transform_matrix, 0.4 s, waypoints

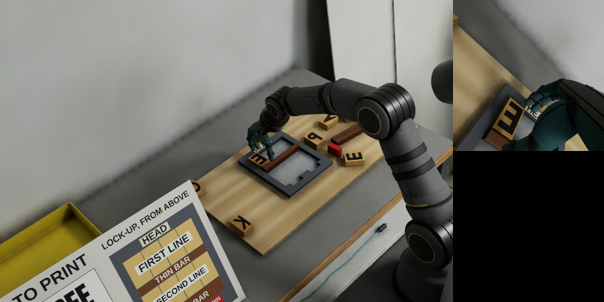R 587 -32 63, -15 0 -99, 98 -11 -14, 60, tips 13 3 105, 18 75 105, 3 76 106. Base. Camera -239 719 1082, 59 -45 -67, -67 -74 -9
matrix: 0.110 0.983 -0.145 0.587 0.994 -0.111 0.003 -0.032 -0.013 -0.145 -0.989 0.063; gripper: 0.060; thumb: 0.013 0.003 0.105; index: 0.018 0.075 0.105; middle: 0.003 0.076 0.106
base: 0.000 0.000 0.000

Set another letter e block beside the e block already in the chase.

matrix: 0.792 0.607 -0.062 0.523 0.610 -0.789 0.070 -0.096 -0.007 -0.093 -0.996 0.074; gripper: 0.059; thumb: 0.013 0.004 0.105; middle: 0.003 0.075 0.106
